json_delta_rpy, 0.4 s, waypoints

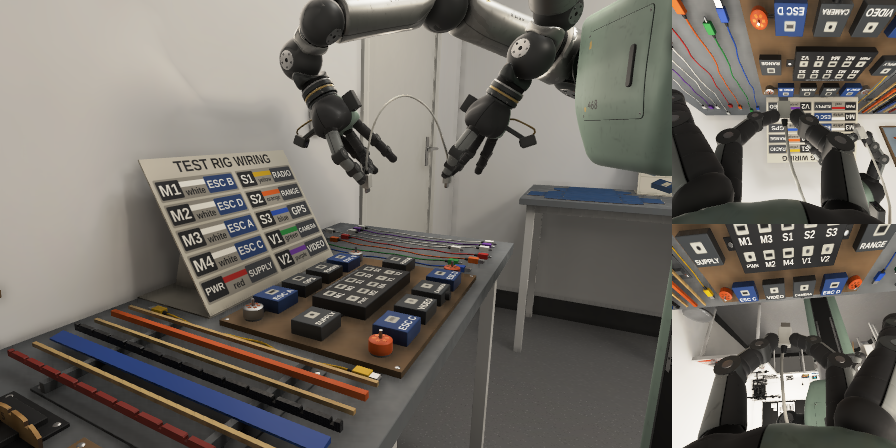R 536 23 241, -49 20 -85, -39 -92 1, 10, tips 0 -15 145, 23 102 129, 0 14 144, -23 102 129. L 369 -79 242, 49 -18 -85, 44 90 6, 10, tips 0 16 146, 23 -103 129, 0 -12 144, -23 -103 129. Base. Camera 499 783 317, 11 -97 -21, -99 -11 0

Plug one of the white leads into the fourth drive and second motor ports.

{"right": {"position": {"x": 0.3, "y": -2.5, "z": -0.1}, "rotation": {"roll": 0.2, "pitch": 0.0, "yaw": -0.1}, "grip": 0.00, "thumb": {"thumb_x": 0.0, "thumb_y": 13.8, "thumb_z": -5.6}, "index": {"index_x": 0.0, "index_y": 0.6, "index_z": -0.1}, "middle": {"middle_x": 0.0, "middle_y": -18.3, "middle_z": -9.0}, "ring": {"ring_x": 0.0, "ring_y": 0.6, "ring_z": -0.1}}, "left": {"position": {"x": 0.5, "y": -1.5, "z": -0.3}, "rotation": {"roll": 0.2, "pitch": 0.0, "yaw": 0.0}, "grip": 0.00, "thumb": {"thumb_x": 0.0, "thumb_y": -14.0, "thumb_z": -5.3}, "index": {"index_x": 0.0, "index_y": 1.0, "index_z": 0.5}, "middle": {"middle_x": 0.0, "middle_y": 17.9, "middle_z": -8.9}, "ring": {"ring_x": 0.0, "ring_y": 1.0, "ring_z": 0.5}}, "base": {"forward": -0.3, "left": 5.8, "turn_left": 1.3}}
